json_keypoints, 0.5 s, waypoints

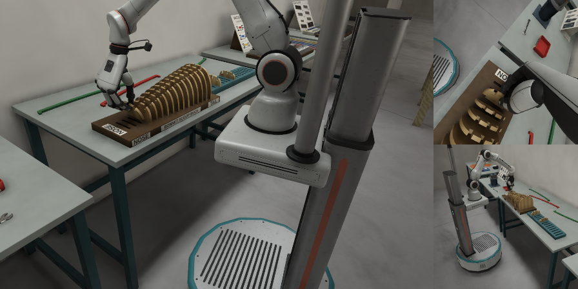R 610 -5 911, -5 -42 -91, 23 88 -42, 3, tips 21 54 176, 33 78 178, 8 77 178, -15 61 80, -31 59 72. Base. Camera -56 873 1381, 27 -81 -51, -93 -35 6
{"arm": {"points": [615.5, 45.8, 1019.3, 607.0, -14.5, 915.3, 612.2, 5.4, 905.8], "thumb": [21.4, 53.6, 176.5], "index": [33.5, 78.2, 177.8], "middle": [8.4, 76.9, 178.0], "ring": [-14.6, 60.8, 79.6], "little": [-31.3, 59.4, 72.0]}, "base": [0.0, 0.0, 0.000]}

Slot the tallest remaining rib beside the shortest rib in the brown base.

{"arm": {"points": [608.9, 47.2, 1008.9, 606.4, -13.3, 904.8, 610.1, 4.5, 896.3], "thumb": [22.6, 67.6, 172.2], "index": [32.0, 71.0, 175.1], "middle": [8.0, 70.1, 175.0], "ring": [-14.9, 61.2, 79.4], "little": [-30.2, 58.6, 72.7]}, "base": [0.1, 0.0, 0.000]}
